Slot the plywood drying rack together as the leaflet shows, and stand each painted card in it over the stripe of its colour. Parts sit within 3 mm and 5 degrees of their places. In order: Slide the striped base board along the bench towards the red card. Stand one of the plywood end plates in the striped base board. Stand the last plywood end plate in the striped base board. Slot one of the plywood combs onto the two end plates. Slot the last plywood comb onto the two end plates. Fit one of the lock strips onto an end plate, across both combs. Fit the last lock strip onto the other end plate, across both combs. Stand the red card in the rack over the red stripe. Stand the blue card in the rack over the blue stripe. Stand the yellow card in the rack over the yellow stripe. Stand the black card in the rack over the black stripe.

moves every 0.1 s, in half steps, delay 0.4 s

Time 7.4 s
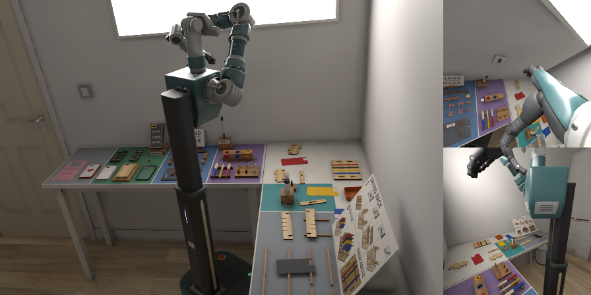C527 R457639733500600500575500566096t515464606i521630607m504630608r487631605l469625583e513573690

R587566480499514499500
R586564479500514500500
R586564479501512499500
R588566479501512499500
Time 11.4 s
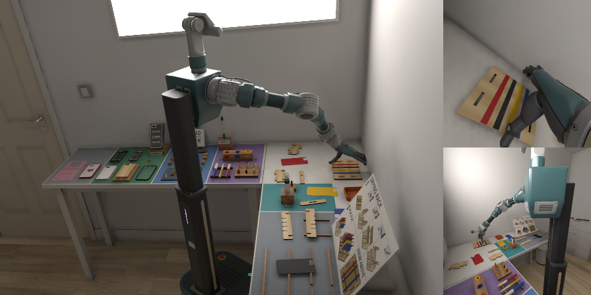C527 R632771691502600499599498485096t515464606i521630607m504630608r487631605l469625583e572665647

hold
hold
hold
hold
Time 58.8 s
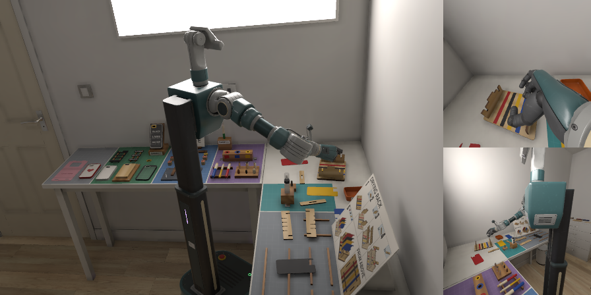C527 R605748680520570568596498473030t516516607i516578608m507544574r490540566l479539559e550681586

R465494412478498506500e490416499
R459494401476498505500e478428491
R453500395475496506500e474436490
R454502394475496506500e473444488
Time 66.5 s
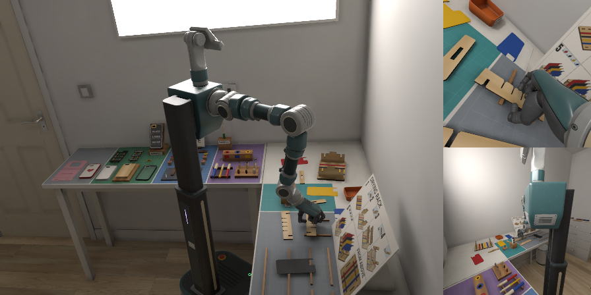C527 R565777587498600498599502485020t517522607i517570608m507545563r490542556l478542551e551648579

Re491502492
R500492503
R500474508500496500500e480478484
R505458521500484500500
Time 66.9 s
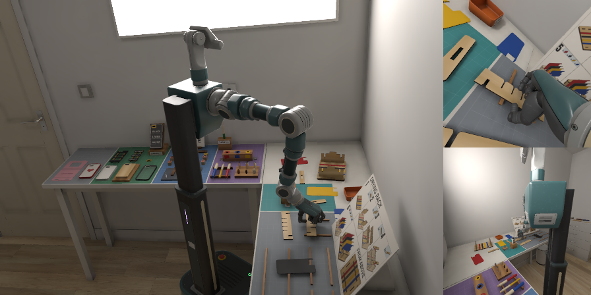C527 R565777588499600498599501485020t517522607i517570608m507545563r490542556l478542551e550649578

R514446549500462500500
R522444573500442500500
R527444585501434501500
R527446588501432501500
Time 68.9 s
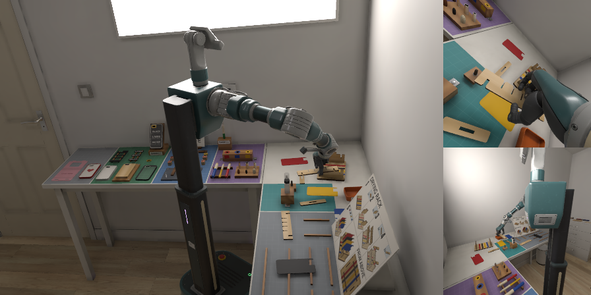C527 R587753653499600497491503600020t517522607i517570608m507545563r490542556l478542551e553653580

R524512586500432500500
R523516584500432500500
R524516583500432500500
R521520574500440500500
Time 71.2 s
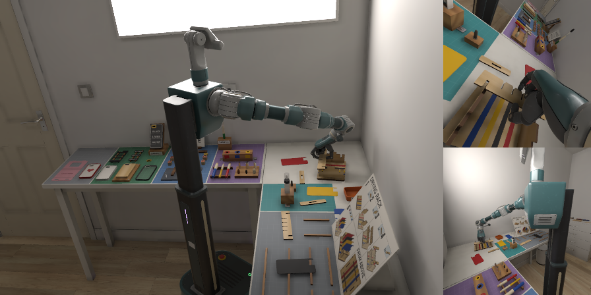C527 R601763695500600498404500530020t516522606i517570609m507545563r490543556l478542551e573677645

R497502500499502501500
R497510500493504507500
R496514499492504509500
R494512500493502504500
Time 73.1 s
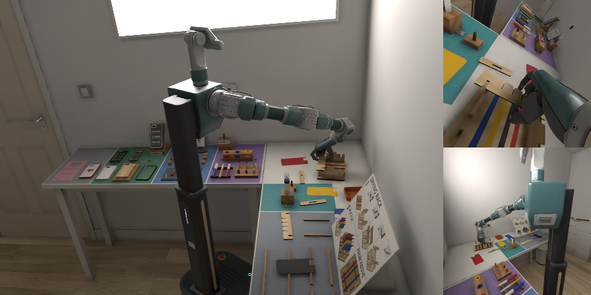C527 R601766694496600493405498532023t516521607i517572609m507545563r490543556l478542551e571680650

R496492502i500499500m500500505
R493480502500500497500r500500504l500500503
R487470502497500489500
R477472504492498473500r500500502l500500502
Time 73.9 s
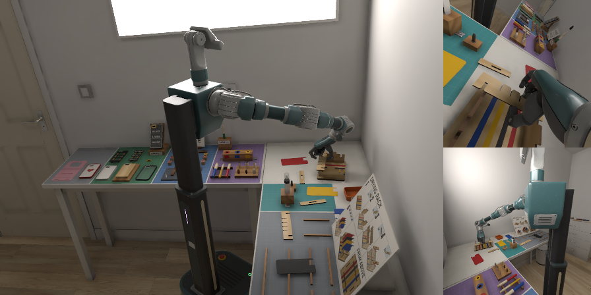C527 R600763695499600492405501532030t516515607i516578608m507543574r490540565l479539558e573677646

R465506508484496438500
R475514506482496437500e503482538
R483520503482498437500e500492555
R494522500484498435500
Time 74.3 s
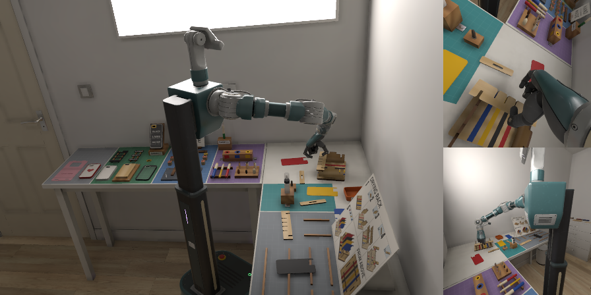C527 R595760696531593483411535528030t516515607i516578608m507543574r490540566l478539559e575667636

R506522497484498435500
R510520495486496445500
R511514497489498459500e488540530
R507508496494498475500e492536509
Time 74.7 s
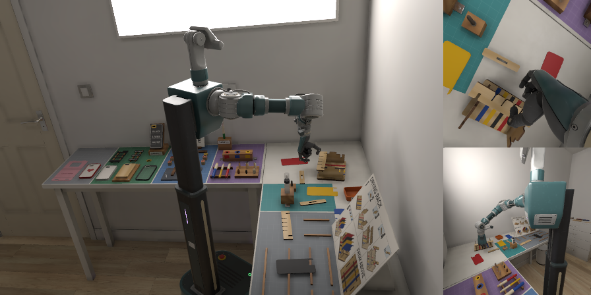C527 R591761697569568475434573519030t516515607i516578608m507543574r490540566l478539559e576663643

R503504497
R497500500500500497500
hold
hold
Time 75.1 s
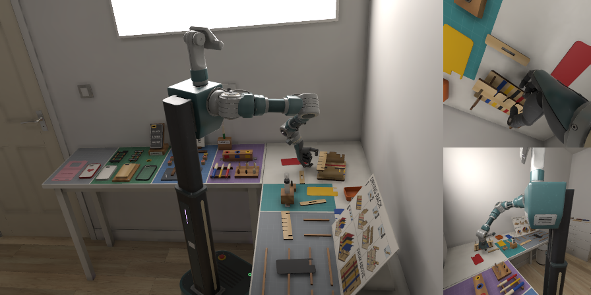C527 R594764697589535472466594509030t516515607i516578608m507543574r490540566l478539559e574668654

hold
hold
hold
R501498499t501506500i501495500
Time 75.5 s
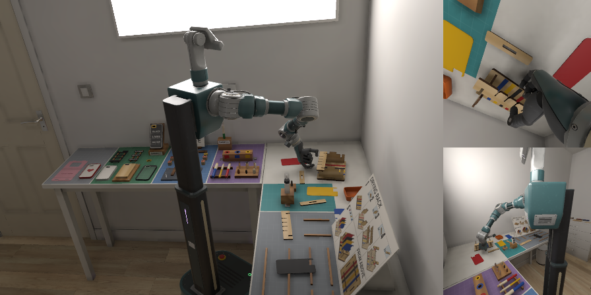C527 R595765697591531471471595508030t516515607i516578608m507543574r490540566l478539559e574671654

R504498498t501511499i501490500
R510500495t501511499i501489500
R514500497t500502499i500499499
R518500495t500501499i501497498m500500499r500500499l501500499
R518498495500498497500t500497500i500497500m500500501r499500500l500500501
R515498495t500501501r500500501
R508500497t501503501i500498501r500500501l500500501
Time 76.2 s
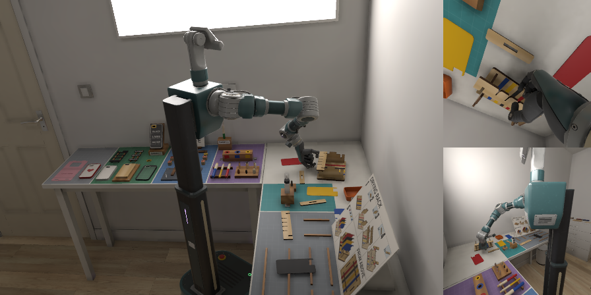C527 R596765696591531471470595508015t517525606i517568608m507543574r490540566l478539559e574671654

R503500500t501504500
Ri501496499m500500499r500500499l501500499
R497498500t500506497i501492497m500500497r500500497l500500497
Rt499500500i500499500m500501500r500500499l500499500
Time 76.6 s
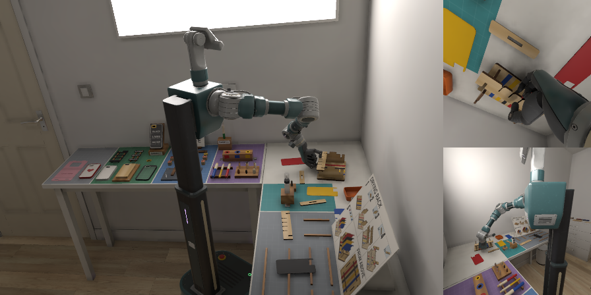C527 R600765695591530472471596508015t517524607i517566608m507543574r490540566l478539560e574671652

Rt500500501i500499501r500500501l500500501
Rt500502502i500497502
R500498500
Rt500505500i500495500
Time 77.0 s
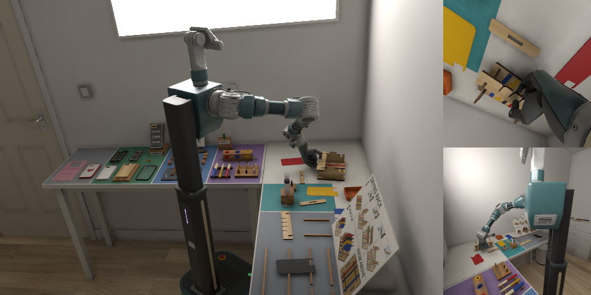C527 R601765695591530472471595508007t517530605i518561606m507543573r490540565l479539558e574671652

Rt500505499i500495500
Ri501495500
Rt500503500i501495500
Rt500498500i500499499
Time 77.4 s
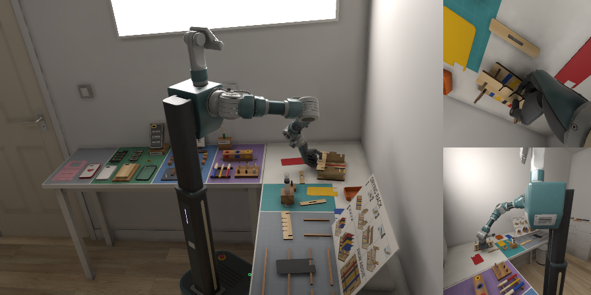C527 R601765695591530472471595508005t517532607i518558608m507544574r490540566l479539560e574671652

Rt501504497i501495496m500500498r500500498l500500499
Rt502510494i502491493m500500497r500500497l501500497
Rt502513492i503488492m500500497
Ri502489493m500500497r500500497l501501497
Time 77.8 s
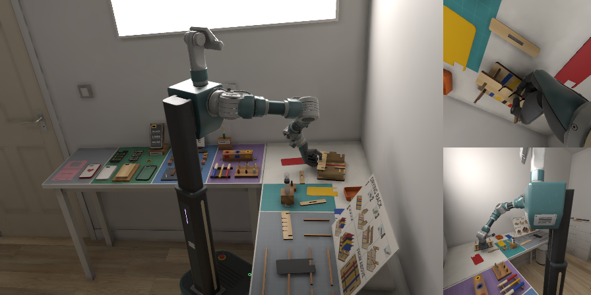C527 R601765695591530472471596508000t517535607i519554609m507544574r490540566l479539560e574671652

Rt501514492i502488493m500500497r500500497
R496496499m500500497r500500497l500500498
R497478497496494502500m500500497r500500497l500500498
R501456496490484505500m500500497l500500498
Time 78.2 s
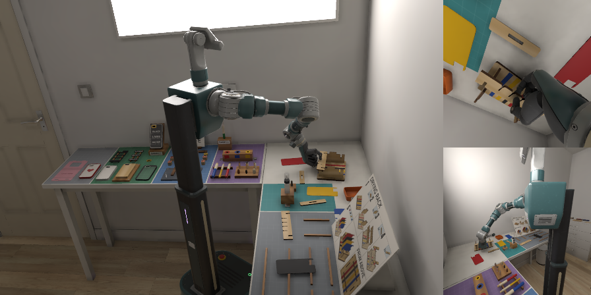C527 R601765695591529472472596508000t518535606i519552607m507544571r490540563l479539557e574670652

R505440494479468508500m500500497r500501497l500501498
R511432491469454509500
R512432490464446510500t502515491m500500497l500501498e508458456
R514434488462444508500r500501498e506462456
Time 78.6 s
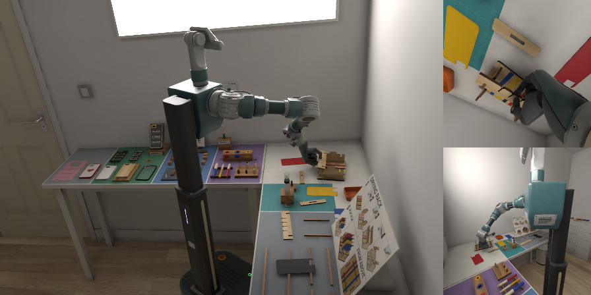C527 R601762695592530474471595505000t517535606i519552607m507544568r490540560l479540554e574670651

R515444490462444508500e503476450
R517448491462444508500
R515456490462444508500i502489493m500501499r499502499l500501499e500478453
R517458491462444508500e497482456
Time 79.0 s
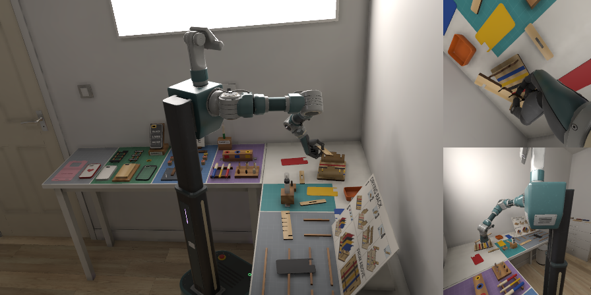C527 R604749694594534498467591475000t517535606i519552607m507544564r490541558l478541552e576660645

R517466491461444510500
R518470492462444508500e496484461
R517480494462442508500e496496461
R518484492462444508500e493492466
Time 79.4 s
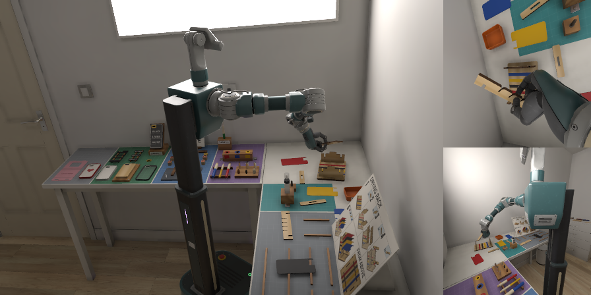C527 R607740693587543525479578441000t517535606i520552607m507545563r490542556l478542551e577655635

R518490492461444507500e495494470
R518494495462444505500e495500470
R518502495462444505500e495498476
R520504497461444507500e498502482
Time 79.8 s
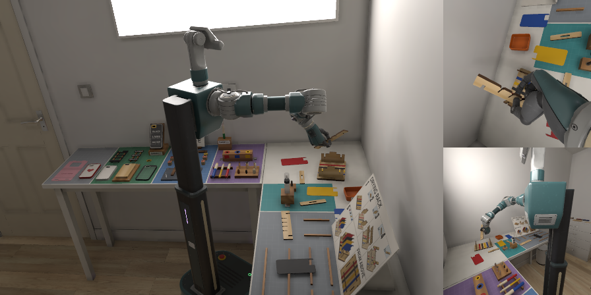C527 R611735693569558543503558418000t518535606i520552607m507545562r490543556l478542551e576652627

R518510498461444507500e497504489
R518516498461444507500
R518522498462444505500
R517522499462444505500e503508503
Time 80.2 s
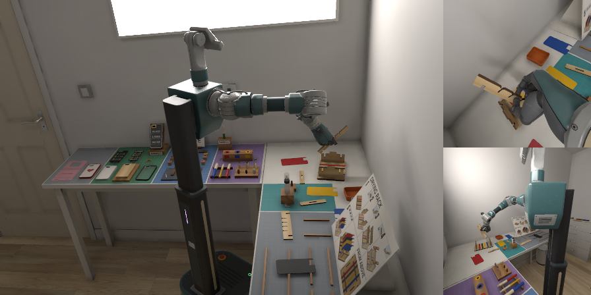C527 R614735691548573548534535413000t518535606i520552607m507545562r490543556l478542551e575651622

R517526499461444504500e499512507
R516528501459444506500e503510517
R516532501459444506500e502516516
R516536501462446505500
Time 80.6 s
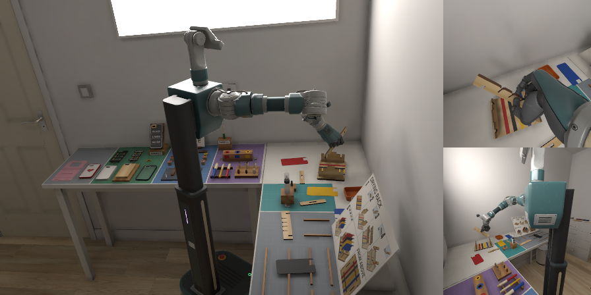C527 R618740691525588540565515426000t518535606i520552607m507545562r490543556l478542551e575651621

R514542500466450504500
R511542502470458502500
R506544500482474502500
R500538500
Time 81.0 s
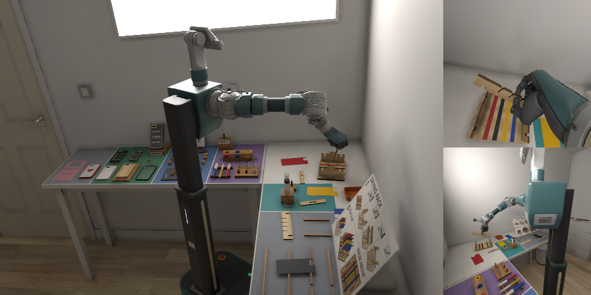C527 R621746690509598520589502455000t518535606i520552607m507545562r490543556l478542551e575653624

R496524499
hold
hold
R499498499499500499500
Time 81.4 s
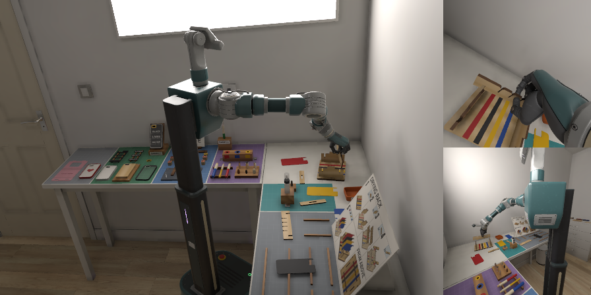C527 R623756690503600504598498478000t518535606i520552607m507545562r490543556l478542551e576656629

hold
R497498500t503515490i501489494
hold
hold
R499498499499504499500
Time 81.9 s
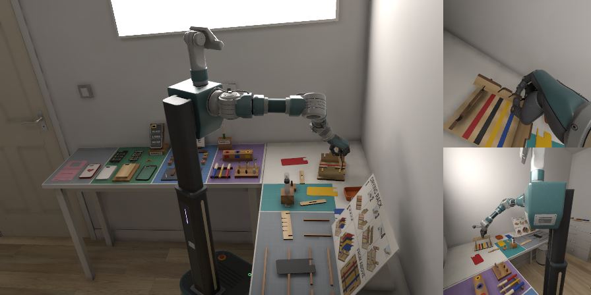C527 R623758689503600504598498478000t518535606i520552607m507545562r490543556l478542551e576658630

R499498499496510496500t502513492i502488491
R497496497491518492500
R497496497488522489500
R498496496490520490500
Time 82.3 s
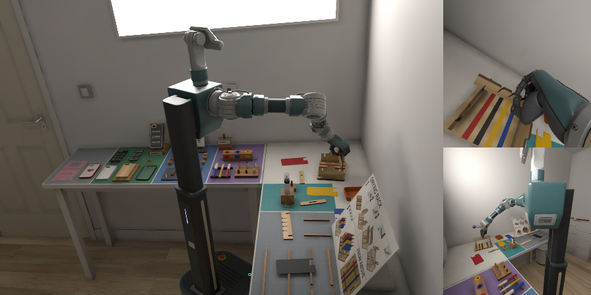C527 R623758689503600504598498478000t518537605i520553609m507545562r490543556l478542551e576658631

R499498499493516493500
R499498499496510496500
hold
hold
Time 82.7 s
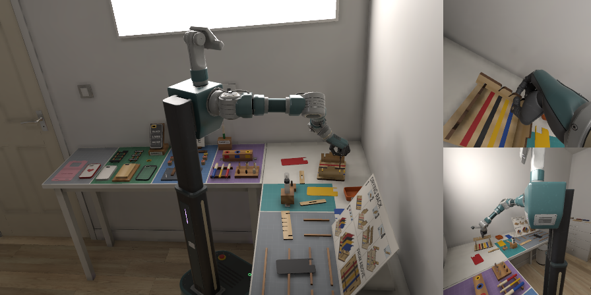C527 R624757689508600498594492468000t518537605i519553609m507545562r490543556l478542551e576659635

hold
hold
hold
hold
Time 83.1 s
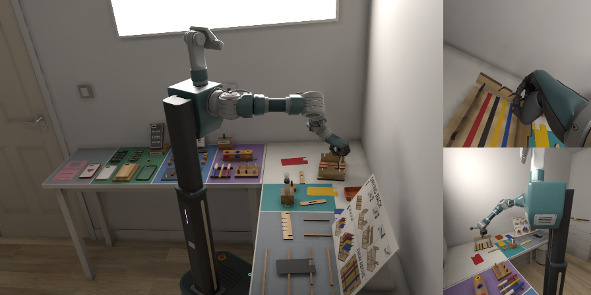C527 R624757688511599494591487461000t518537605i519553609m507545562r490543556l478542551e576660639

Rt502513493i503487491
hold
R499498499
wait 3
R497502500503494500500
R497506500504490501500
R496510499504490501500
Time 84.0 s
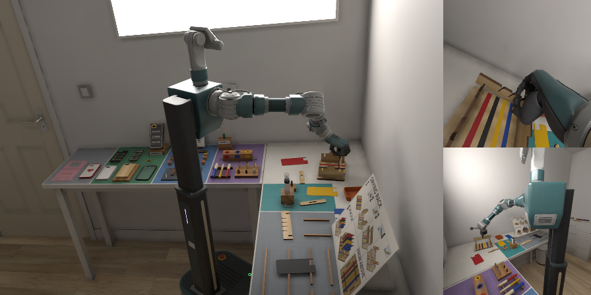C527 R624757688511599494591487462000t518537605i519553609m507545562r490543556l478542551e576660638

R496512502504492501500
R496514502
R497514500
R497512500
R497508500t502512494i503487490
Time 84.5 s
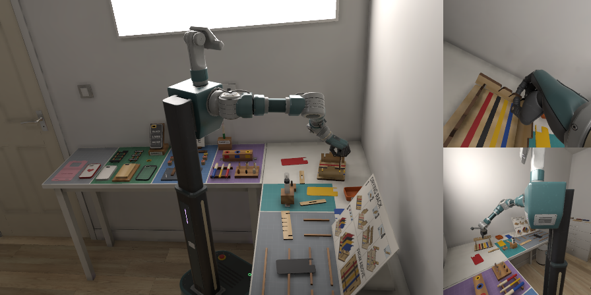C527 R624759688511599497593489466000t518537605i519553609m507545562r490543556l478542551e576660637

R497504500
hold
hold
hold
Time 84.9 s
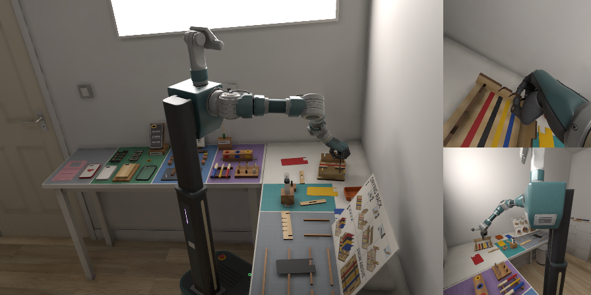C527 R624762688510599498594490468000t518537605i519553609m507545562r490543556l478542551e576662637

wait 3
R497500500500504500500
R497500500500506500500
hold
Ri503486489
hold
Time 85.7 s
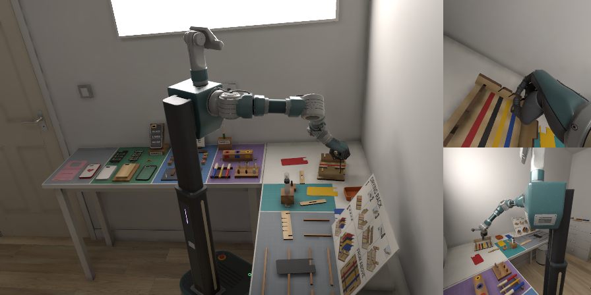C527 R624763688510599498594490468000t518536605i519553609m507545562r490543556l478542551e576662637

hold
hold
hold
hold
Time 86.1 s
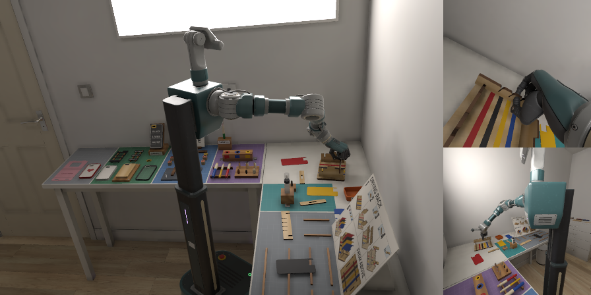C527 R624763688510599498593490465000t518536605i519553609m507545562r490543556l478542551e576663638

R497500500
R497500500499502501500
R496502502
R496504502
R497508500t502511495i503486488
R497508500
R497508500
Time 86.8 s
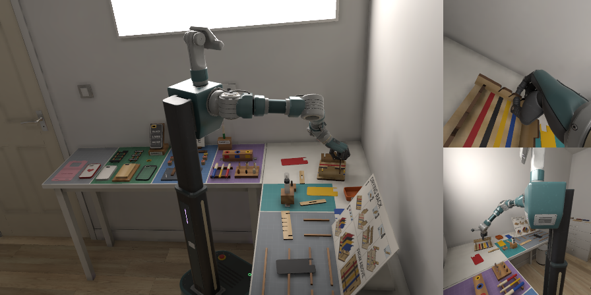C527 R624763688510599497593490465000t518536605i519553609m507545562r490543556l478542551e576663638

R497510500
R497510500
R497510497
R499508499
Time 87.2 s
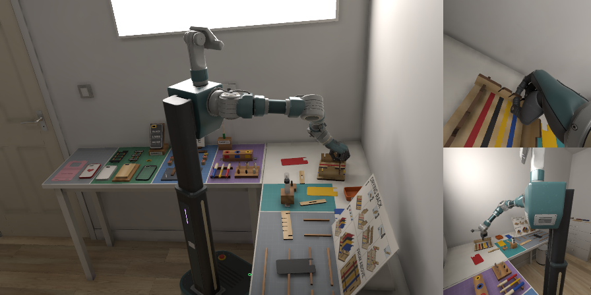C527 R624765688509600497593490464000t518536606i519553608m507545562r490543556l478542551e576664639

R497508500
R499506501
R497504500
R497502500
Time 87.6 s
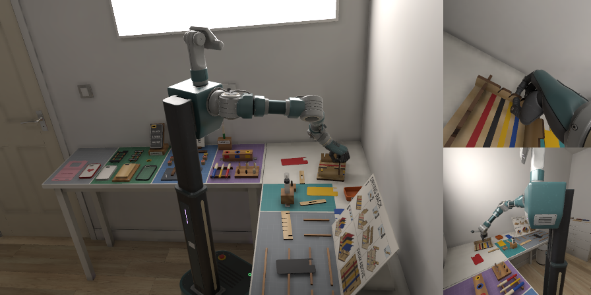C527 R623767688509600497593490465000t518536606i519552608m507545562r490543556l478542551e576665640

hold
hold
hold
hold
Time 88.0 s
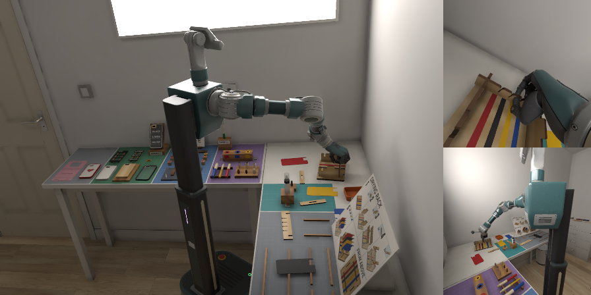C527 R624769688509600497593490464000t518536606i519552608m507545562r490543556l478542551e576666641

hold
R497500500t501506497i501493495
Rt500499500i500499500
Ri500501500
Rt500498500i500502500
Rt500498500i500503500
Rt500497500i500503500
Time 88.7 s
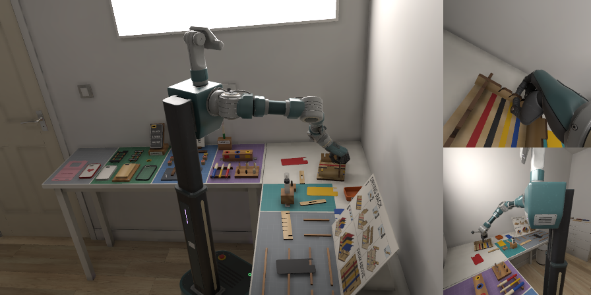C527 R624769688509600497593490465000t518535606i519552608m507545562r490543556l478542551e576666641

Rt500493501i499510500m500499504r500498504l500498503
Rt500495501m500498507r500499504l500499503
Rt500499500m499499508r500498507l500499503
Rm499499507l501498504
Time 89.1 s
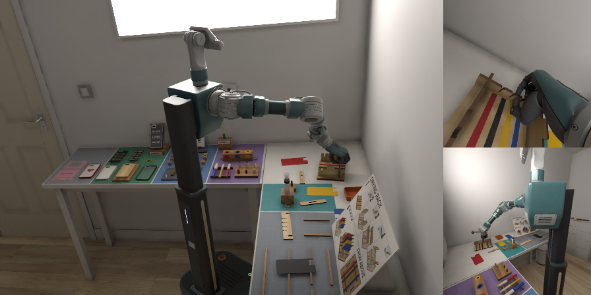C527 R624769688509600497593490465002t518533606i519555608m507545562r490543556l478542551e576666641

R497496500m500500505r500500504
R497490500m500500503r500500502l501499503
R497480500t499500500r500500502l501499502
R497470500l500500502
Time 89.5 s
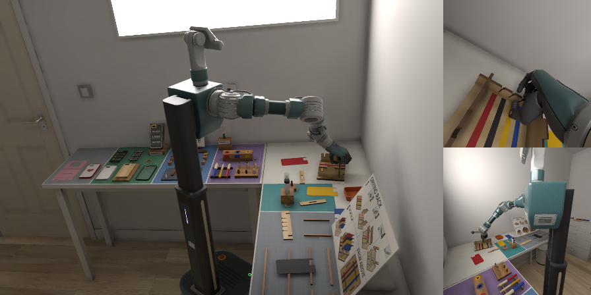C527 R624769688509600497593490465010t518529607i518564608m506543570r490541561l478541554e576666641

R497460500r500500502l500500502
R497452500
R497448500
R499448499e502470483
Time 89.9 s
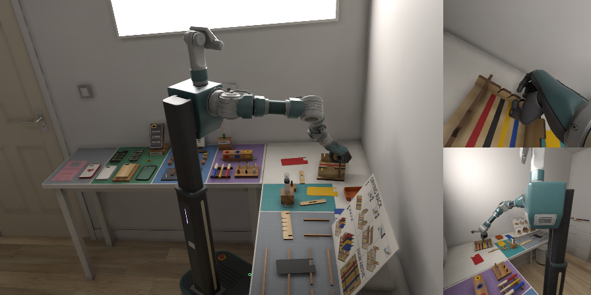C527 R623767689509600497593490465009t518530606i518564608m506543574r490541565l479539558e576665640

R497454500e501470484
R497466500
R496482499
R497492500
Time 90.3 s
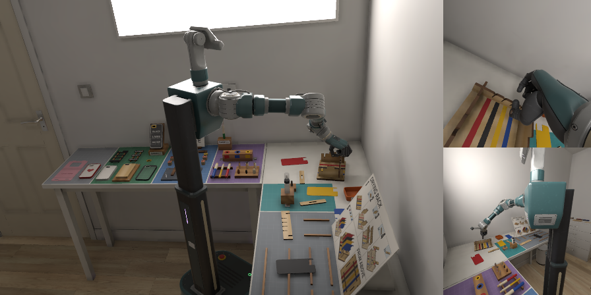C527 R624757689509600497593490465009t517530606i518564608m506543574r490541566l478539559e576661636

hold
R497498500
hold
hold
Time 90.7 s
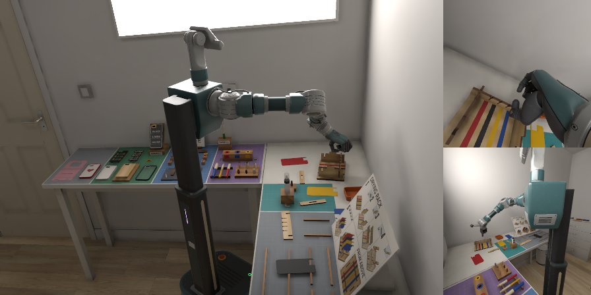C527 R623752688509600497593490464009t517530606i518564608m506543574r490541566l478539559e577656634

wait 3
B499503495
B497513481
B495526462
B493536450
B492536450
B493527463
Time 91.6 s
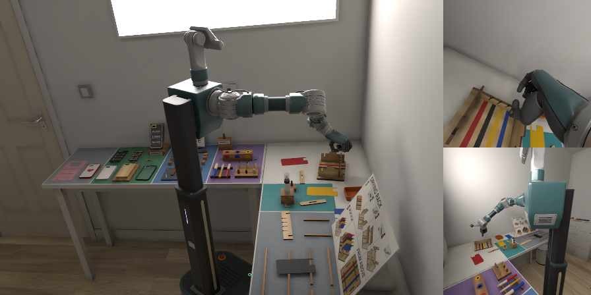C527 R624752688509600497593490464009t517530606i518564608m506543574r490541566l478539559e576656634

B497512483
hold
hold
hold
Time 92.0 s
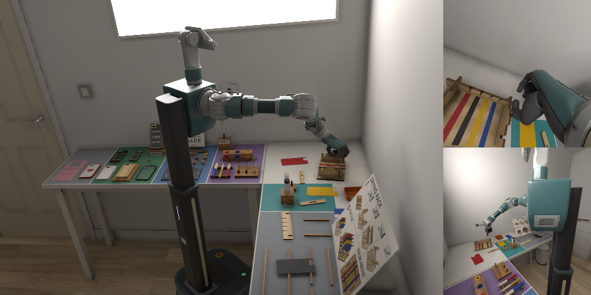C527 R615751674509599496588490453009t517530606i518564608m506543574r490541566l478539559e562656626

hold
hold
hold
hold
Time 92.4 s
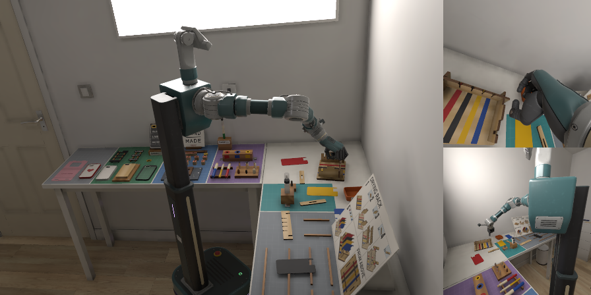C527 R614752671508600496586490450009t517530606i518564608m506543574r490541566l478539559e558656624

hold
hold
hold
R494484495501510496500t500494500i499505500
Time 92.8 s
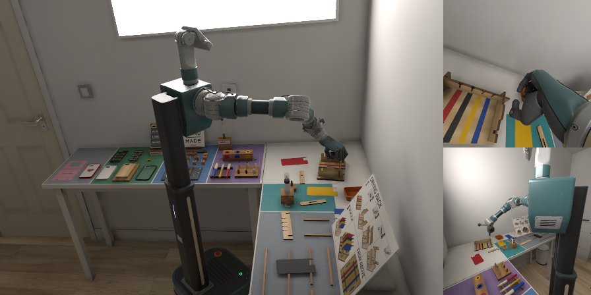C527 R613751671509600496586490450009t517530606i518564608m506543574r490541566l478539559e559656624

R491474489501522490500t499489501i498511500
R487478476502546480500t498488501i498513499
R482492467503566470500t498491501i499509500
R480502462505578466500
